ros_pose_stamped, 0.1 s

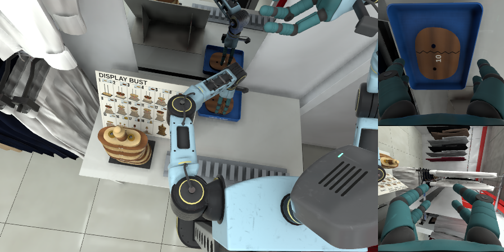R 366 140 767, -12 96 -25, -2 25 97, 44, tips 19 -30 131, 19 30 131, -19 30 131, -19 -30 131. L 548 52 83, 1 1 -100, -99 12 0, 112, tips 19 73 127, 19 -74 127, -19 -74 126, -19 74 127. Base. Camera 63 290 1006, 34 -8 -94, 2 -100 9
right_pose: {position: {x: 0.3656, y: 0.1401, z: 0.7667}, orientation: {x: 0.042, y: -0.790, z: -0.610, w: 0.041}}
right_gripper: {position: 0.0442}
right_thumb: {thumb_x: 0.0186, thumb_y: -0.0305, thumb_z: 0.1313}
right_index: {index_x: 0.0186, index_y: 0.0299, index_z: 0.1312}
right_middle: {middle_x: -0.0186, middle_y: 0.0298, middle_z: 0.1308}
right_ring: {ring_x: -0.0186, ring_y: -0.0299, ring_z: 0.1309}
left_pose: {position: {x: 0.5478, y: 0.0523, z: 0.0826}, orientation: {x: -0.662, y: 0.750, z: 0.002, w: 0.005}}
left_gripper: {position: 0.1117}
left_thumb: {thumb_x: 0.0188, thumb_y: 0.0733, thumb_z: 0.1267}
left_index: {index_x: 0.0186, index_y: -0.0735, index_z: 0.1272}
left_middle: {middle_x: -0.0186, middle_y: -0.0739, middle_z: 0.1264}
left_ring: {ring_x: -0.0186, ring_y: 0.0737, ring_z: 0.1268}
base: {forward: 0.0000, left: 0.0000, turn_left: 0.000}

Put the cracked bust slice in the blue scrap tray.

right_pose: {position: {x: 0.3653, y: 0.1404, z: 0.7667}, orientation: {x: 0.042, y: -0.791, z: -0.609, w: 0.041}}
right_gripper: {position: 0.0450}
right_index: {index_x: 0.0186, index_y: 0.0304, index_z: 0.1312}
right_middle: {middle_x: -0.0186, middle_y: 0.0303, middle_z: 0.1308}
right_ring: {ring_x: -0.0186, ring_y: -0.0305, ring_z: 0.1307}
left_pose: {position: {x: 0.5024, y: 0.0565, z: 0.1379}, orientation: {x: -0.661, y: 0.750, z: 0.005, w: 0.002}}
left_index: {index_x: 0.0186, index_y: -0.0740, index_z: 0.1264}
left_middle: {middle_x: -0.0186, middle_y: -0.0737, middle_z: 0.1265}
left_ring: {ring_x: -0.0186, ring_y: 0.0744, ring_z: 0.1266}
base: {forward: -0.0001, left: 0.0000, turn_left: 0.000}
